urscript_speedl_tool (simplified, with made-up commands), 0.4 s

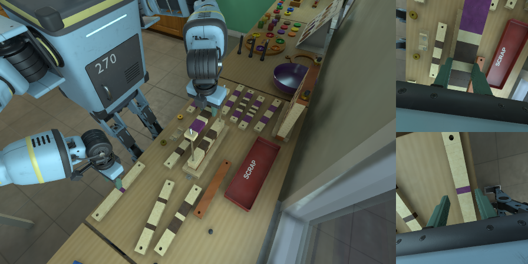R -329 647 241, -11 98 -18, -86 0 51, 48. L 27 463 425, 10 98 18, 86 1 -52, 35. Base. Camera 733, -2 81 58, 100 2 0

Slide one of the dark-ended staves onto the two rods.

right: speedl(in_tool([0.000, 0.001, 0.001, 0.00, 0.00, 0.00]), a=5)
right: rq_move(143)
left: speedl(in_tool([-0.031, 0.001, 0.149, 0.00, 0.00, -0.01]), a=5)
left: rq_move(255)
set_base([0.000, 0.000, 0.000])
